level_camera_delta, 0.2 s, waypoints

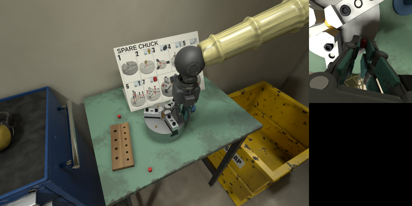R 90 475 402, -1 100 0, 98 0 17, 13. Camera 582, -3 71 70, 100 4 0

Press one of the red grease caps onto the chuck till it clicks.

R500500500501502501487
